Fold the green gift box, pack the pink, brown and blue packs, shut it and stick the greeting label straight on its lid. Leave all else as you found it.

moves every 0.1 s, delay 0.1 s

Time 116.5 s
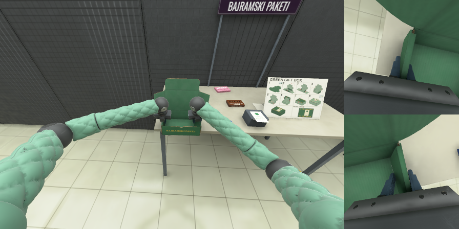C539 R548651419516593534599485495034e627638318 L487655422501594533600500496009e381598335

R506506499499501497490
R506506499499501496490
R505505499499501497490
R504505499500501501490
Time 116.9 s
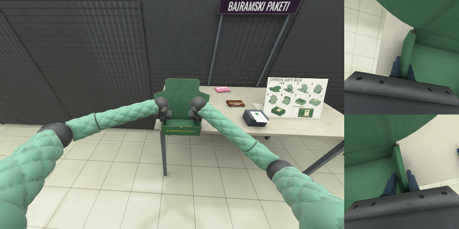C539 R549651419515593534599486495026e627638317 L487655422501594533600500496009e381598335

R502504499500501506490
R500503500500501509490
R499501500500501509491
R500501500500501505493
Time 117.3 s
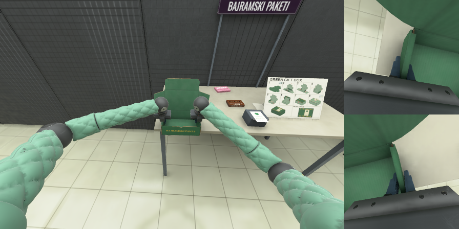C539 R549651418508594534600493494015e628640314 L487655422501594533600500496009e381598335

R500500500500501501495
R500500500501501499495
R500500500501501499495
R500500500500501499495
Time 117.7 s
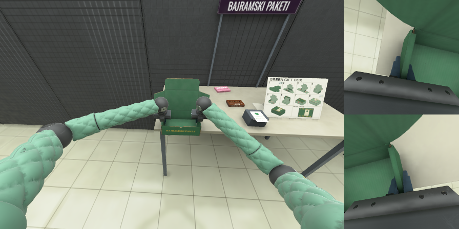C539 R549651418502594534600500495009e629641312 L487655422501594533600500496009e380598335

hold
R500500499500501500508
hold
hold
R499504500
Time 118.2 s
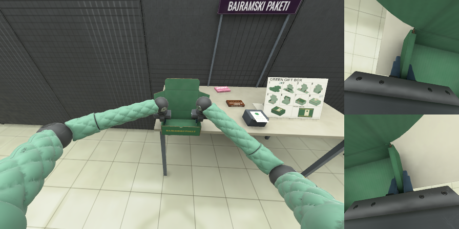C539 R549651418502594534600500495009e629641312 L487655421501594533600500496009e380598335

R499508500
R500512499
R500514499
R500512499
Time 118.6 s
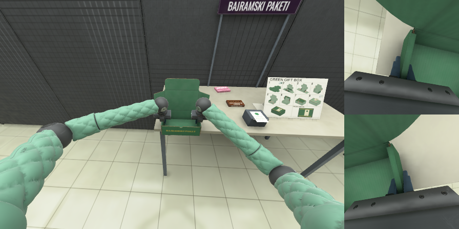C539 R549653418502594534600500495010e629641312 L487655422501594533600500496009e381598335

R500511500
R500513500
R500515501502501499510
R502516502504501496500
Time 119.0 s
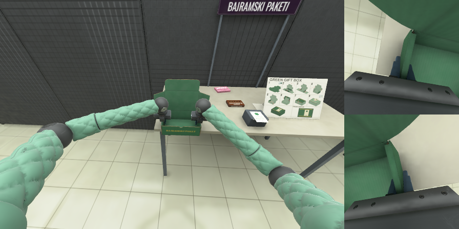C539 R549655418502595532600500495010e629642312 L487655422501594533600500496009e381598335

R504517503505500494507
R504518503505500493500
R504519503506500493505
R503520503507500494500
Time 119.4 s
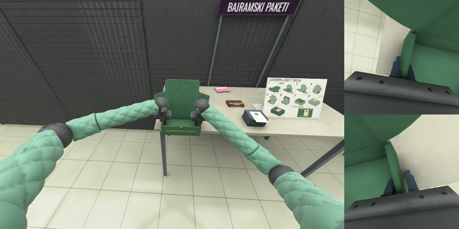C538 R550655419508594534600493495024e629641314 L487655423501594533600500496009e381598336

R503521503507500494500
R502521503
hold
R501521503
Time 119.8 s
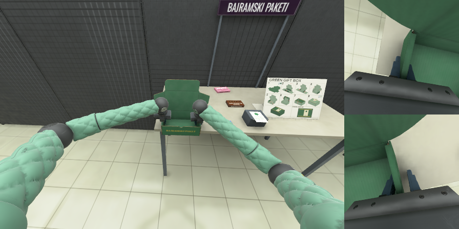C538 R551655420513593536599488495030e629640315 L487655423501594533600500496009e381598336

hold
R501520503505500498494
R499513502504500501500 L500503500
R497506501503501504486 L500502500
R497503501502501505500 L500501500
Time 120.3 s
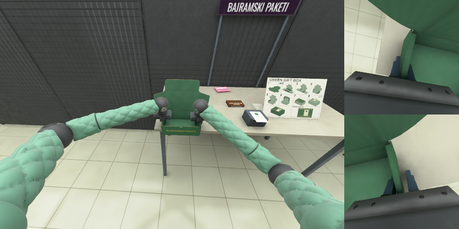C538 R550655420510593535599491496020e629640315 L487655423501594533600500496009e381598336

R497501500502502505491 L500500500
R497501499501501505500 L500499499
R498500499501501503497 L500498500
R499498503 L500496503
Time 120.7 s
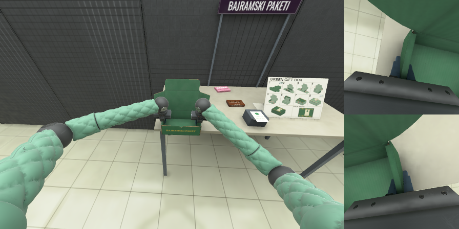C539 R549654418503594533600499494010e628642312 L487655422501594533600500495009e381598335

R500496509 L500493509
R500495518501500500497 L501493517
R501495525e489491517 L502494524e516496510
R501497532e486489521 L502496530e521495512
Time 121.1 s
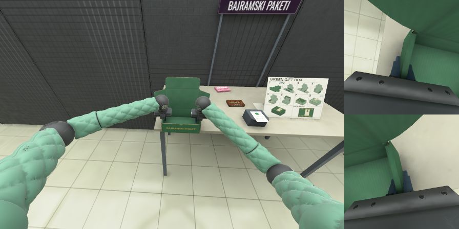C539 R549654424502594534600500494009e627641313 L488653427501594534600501495009e382597336

R502497537 L502497536e525497513
R502498540 L502497540e529498514
R502498541 L503497540e531498514
R502498540 L503497539e533498514
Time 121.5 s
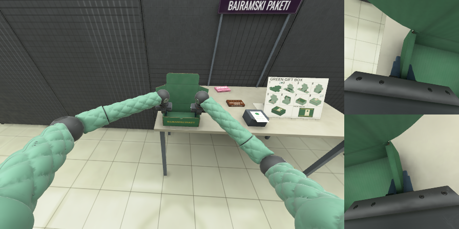C539 R550653439501594534600500495009e622636321 L488653443501594534600501495009e391594340

R502499538 L503499538e535499513
R502500534 L502499534e534499512
R501500530 L502499529e532499510
R501502521 L501501520
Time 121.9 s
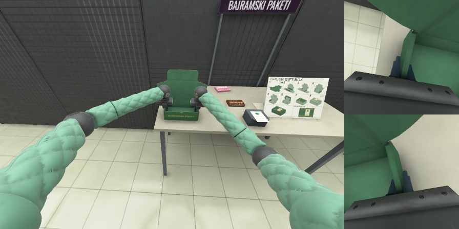C539 R551653455501594534600500495009e614631330 L489653458501594534600501495009e402592345

R500503512501501499520 L501502512501500499521
R499502505 L500502505
R499502502 L500501501
hold
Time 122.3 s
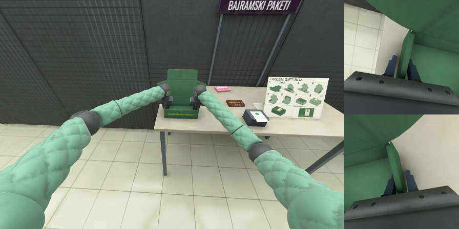C539 R551654460502594534600500495029e611629333 L490654464501594534600500495030e408592347

hold
hold
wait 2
R499483492500501500504 L499481492500500500503
R499463485500501500508 L498461485500500500507
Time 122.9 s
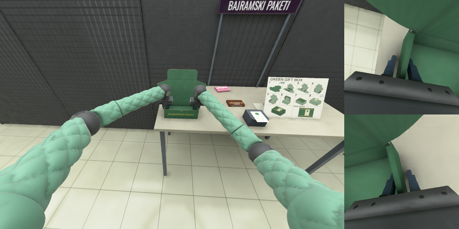C539 R551654460502594534600500494029e611629334 L490654463502594534600500495030e408592347

R499450481 L496450482e487482501
R502452481 L492453482500500500503e487481501
R518464484 L478463487
R535476487500499500500 L463477492
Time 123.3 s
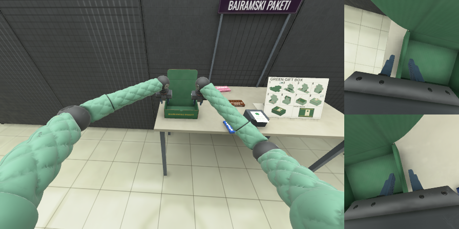C539 R552636453502594535600500494037e615626334 L488635456502594535600500495038e399584347

R545484486500498500500 L451486492500501500500
R548486482499496500506 L449491487500503500504
R540484469499490500500 L454493471499507500500e458500479
R530479456498483499508 L464493455499511500503e455500475
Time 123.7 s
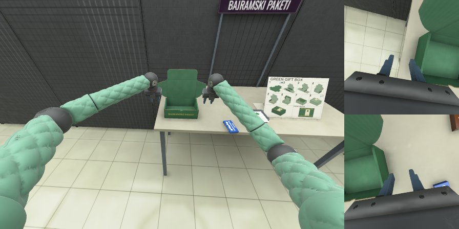C539 R571629446501594534600500498043e628624327 L468630452502594534600500492042e383583340

R522478447498479499500e542491472 L470493445499514501500e455501472
R520478445498478499504 L473495443498514501504e458502470
R519479445498477499500 L473496443498514501500e460501469
R518479446497477499505 L474497444498514501503e462499468
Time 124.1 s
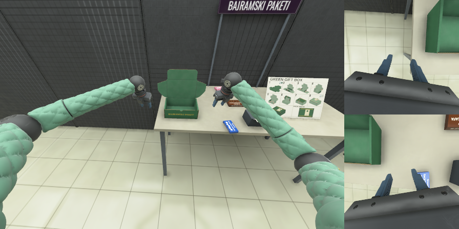C539 R581620425493595531596498528052e648620314 L456628430508594532596501473049e362582327

R519478444497476499500 L473497443497515500500
R519477444497476500504 L473496443497515500504
R519478443497477500500 L472495442498515501500
R519478443497477499504 L472496441498515501503
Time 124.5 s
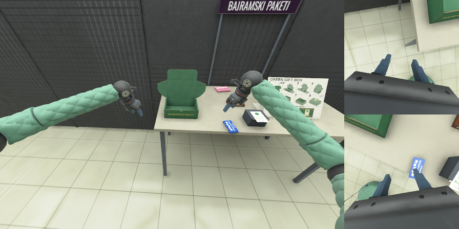C539 R590612402484596524581499559061e665613299 L445626406513595528589501454056e344580311

R517480449498479499500 L473496442498514500500e468492459
R515483457498482499500 L473496443498514500503e470490458
R511488469498487500500 L472496442498514501500e470488455
R506492481498492500500 L473496444498514501503
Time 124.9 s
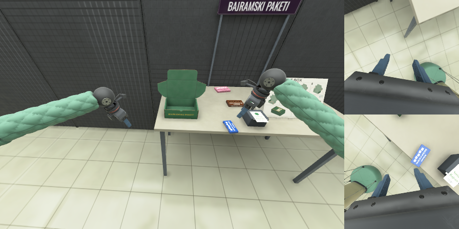C539 R597604383480596517561499579065e679602284 L434624383517596523577501436062e328576292

R503496491 L474497448498513501500
L479497456498511500500
R499500499500500500500 L485498468498508500500
L491498480499505500500
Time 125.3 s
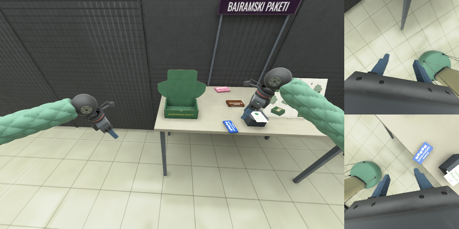C539 R598603380479597515557500582065e682599281 L424623363520596518565501424065e318571273

L496499491
L499499497
hold
hold
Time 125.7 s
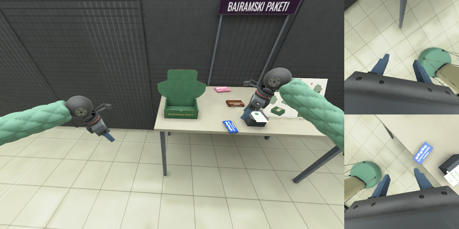C539 R598603380479597515557500582065e682599281 L423623360520596517563500422065e316570268

hold
hold
R501498498 L500499499500501500500
hold
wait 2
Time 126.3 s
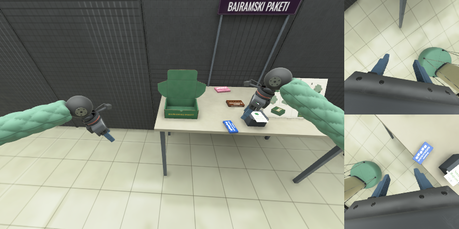C539 R598603380479597515557500582065e682599281 L423623360520597516562500422065e316570268

hold
B504500499
B509499498
B513499497
B517498496
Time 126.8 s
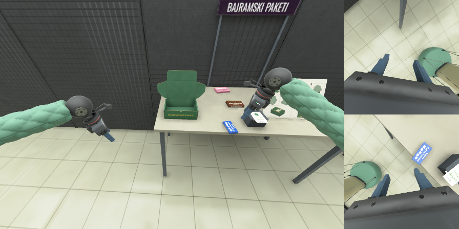C538 R598603381479597515557500582065e682599281 L423623360521596517562500422065e316570268

L500499499 B522498495
B526498494
B529497494
B532497493
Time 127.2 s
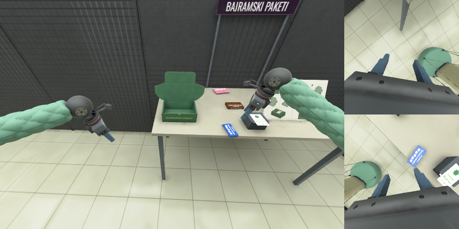C539 R598603381479597515557500582065e682599280 L423623360520597516562500422065e316570266

B535497492
B537496491
B540496491
B541496491
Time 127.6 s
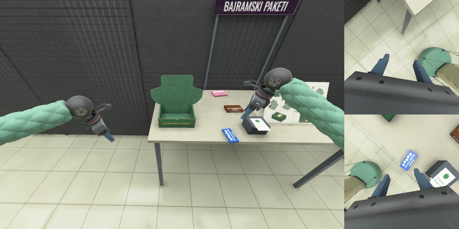C539 R598603380479597515557500582065e682599280 L423623360521597516562500422065e316570266

B543495490
B543495490
L500498499 B543496490
B543496490
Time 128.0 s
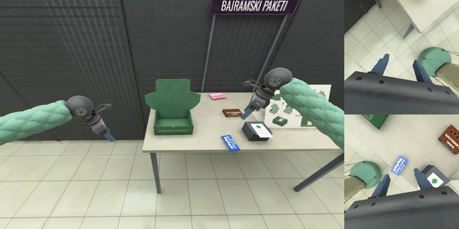C539 R598603380479597515557500582065e682599279 L423623360520597516562500422065e316570265

B541496490
B541496491
B539496491
B536496492
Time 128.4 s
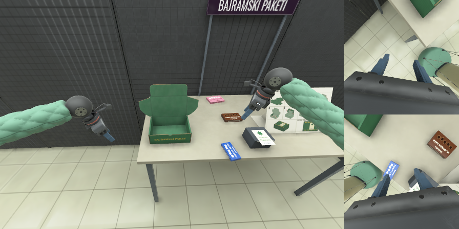C539 R598603380479597515557500582065e682599279 L423623360520597516562500422065e316570265

B533497492
B530497493
B527497494
B523498495
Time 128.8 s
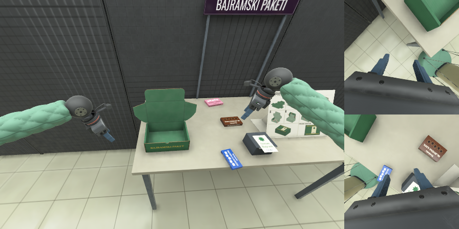C539 R598603380479597515557500582065e682599279 L423623359520597516562500422065e316570266

B519499496
B514499497
B509499498
B505499499
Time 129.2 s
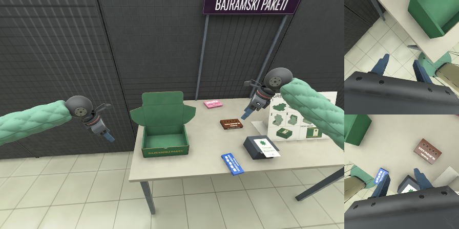C539 R598603380479597515557500582065e682599280 L423623359520597516562500422065e316570266

hold
hold
hold
hold
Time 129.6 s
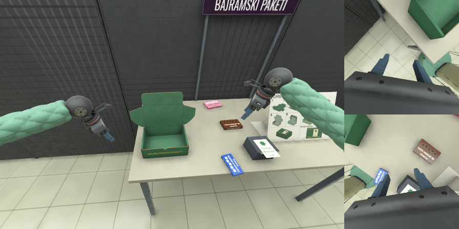C539 R598603380479597515557500582065e682599281 L423623360520597516562500422065e316570268

hold
Re503490502
Re508478500
Re509473500
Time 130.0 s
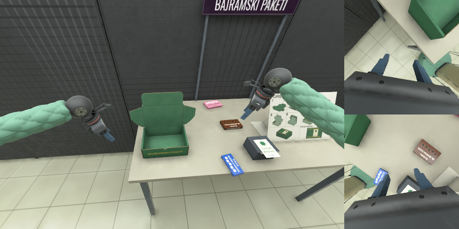C539 R598603380479597515557500582065e683597280 L423623360520597516562500422065e316570268

Re507476501
Re506478501
Re505480501
Re503482503
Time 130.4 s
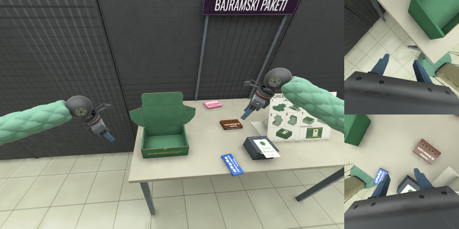C539 R598603380479597515557500582065e688585279 L423623360520597516562500422065e316570268

Re503484502
Re502484503
Re502487502
Re502487502
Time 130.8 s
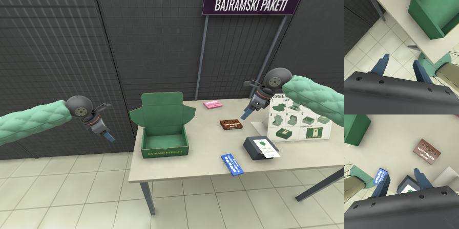C539 R598603380479597515557500582065e690576278 L423623360520597516562500422065e316570268

Re501489503
Re501489503
Re501489503
Re500491504
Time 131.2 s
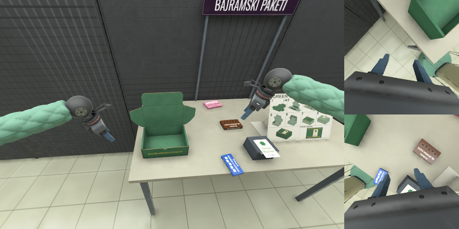C539 R598603380479597515557500582065e691569277 L423623360520597516562500422065e316570268

Re500491504
Re499491505
Re499492505
Re499492505
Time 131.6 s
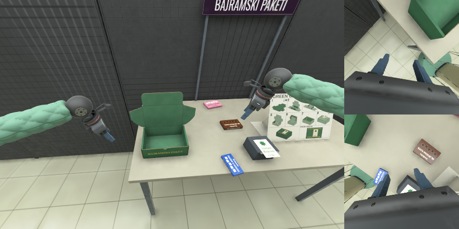C539 R598603380479597515557500582065e692564277 L423623360520597516562500422065e316570268

hold
hold
hold
hold
R501509522500496499508
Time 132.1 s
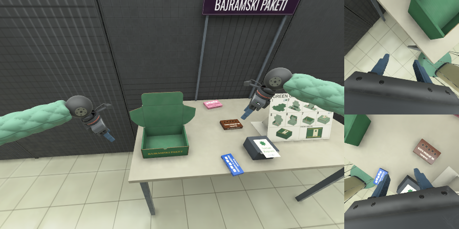C539 R598603380479597515557500582065e692561276 L423623360520597516562500422065e316570268

R501519545501492498517
R501523557501490498500
R502521560500489498508e476518549
R502517558500488498500
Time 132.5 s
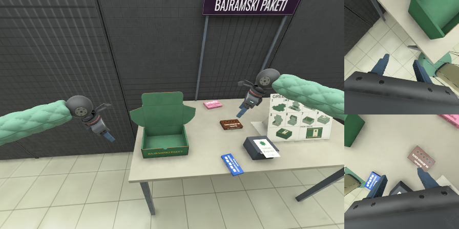C539 R599610396479597513549499587082e687567288 L423623360520597516562500422065e316570268

R500513559500486497509
R499512559500485497500
R498511560500484496508
R497510560500484495500e456508556
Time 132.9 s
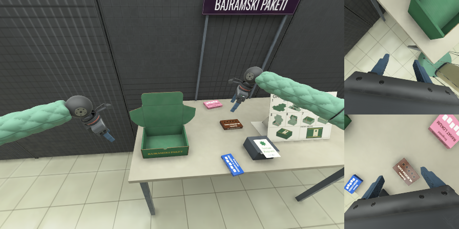C539 R599617420480598508531499595099e675573308 L423623359520597516562500422065e316570267

R494510561500483495503e452504556
R493510559500483494500
R492512559500483493500
R490512559501484493500
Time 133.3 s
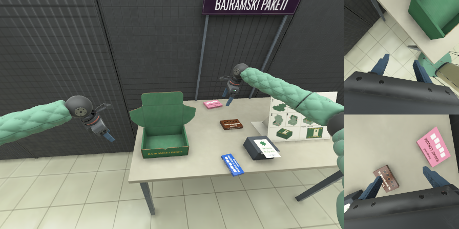C539 R597622445485599502508499600110e658574328 L423623359520597516562500422065e316570267

R489514557501485492500
R489514550501487492500e431495548
R490513543501488493500e433494541
R493508531501491495500
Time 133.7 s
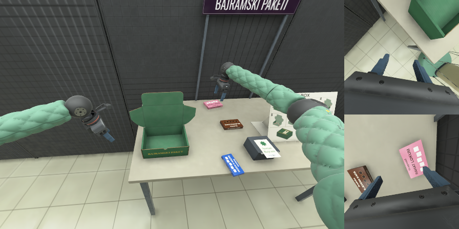C539 R593629469495600499486500599110e634574347 L423623359520597516562500422065e316570266

R496505519501495496500
R500500508
hold
hold
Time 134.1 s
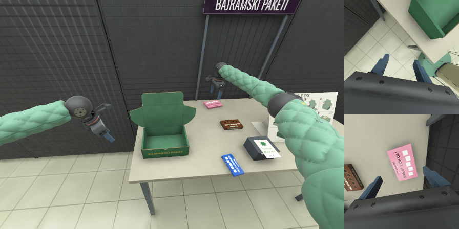C539 R591632478500600500477500597110e621572354 L423623358521596516562500422065e317570266

hold
hold
hold
R501499499
R502499499
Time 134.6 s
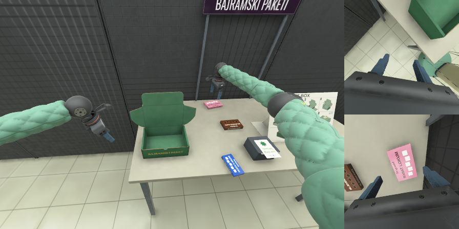C539 R591632479500600500478500597110e621572354 L423623359521596516562500422065e317570266

hold
hold
hold
R502525502500496500500
R503549505500494500497
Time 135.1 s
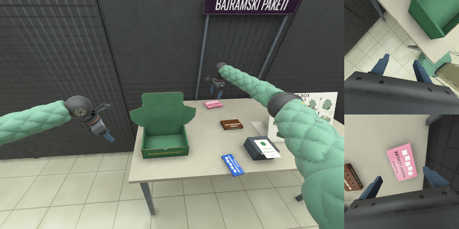C539 R591632479500600500478500597110e620572354 L423623359521596516562500422065e316570266

R502555504500495500500
R502543502501496500495
R502526499501498500495
R502514497500500500495
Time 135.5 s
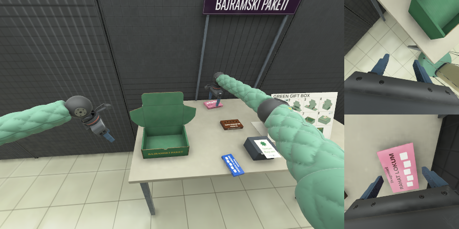C539 R592652481500600500470500596105e613581355 L423623359521597516562500422065e317570266

R501506498500500500495
R500504498500500500495
R500502499500500500495
R500500499501500500495
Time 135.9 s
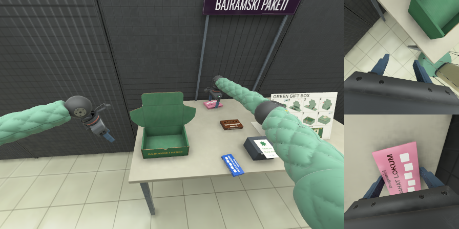C539 R592657481500600500470500595095e611583356 L423623359521596516562500422065e316570266

R500499498501500501495
R502499498500500501495
R501499498500500500500
R500496498500500500495
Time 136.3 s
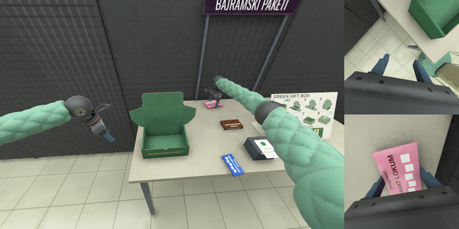C539 R592657481500600500470500595089e611584356 L423623359521596516562500422065e317570266

R500484498e488491506
R500470496
R500466484501501500500
R498474469500503500500
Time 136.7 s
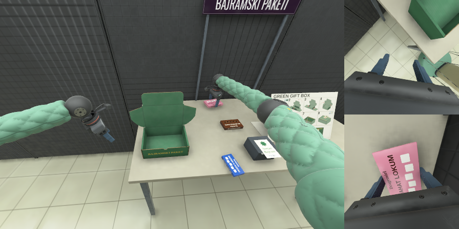C539 R592651480500600500470500595089e614580355 L423623358521596516562500422065e316570266

R497484453500504501500
R494491444499504501500e545506472
R493495440499505501500e542505472
R490495438499505500500e537506472
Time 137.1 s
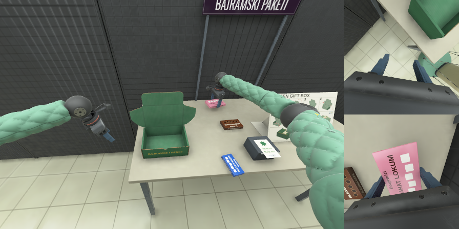C539 R590644464500600501475499597089e636580344 L423623359521596516562500422065e316570266

R484496440499504500500e530507474
R477497441499503501500e523506479
R471498444499503501500e516503485
R468498445
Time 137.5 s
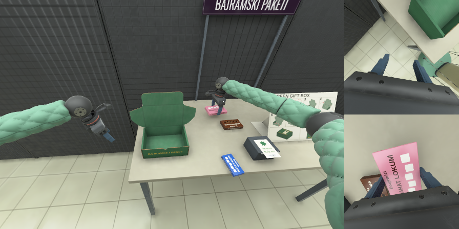C539 R583643439500600501481499598089e652581332 L423623359521596516562500422065e316570267

R466499444499502500500
R467499445499502500500
R467498445500502500500
R468496445500502501500
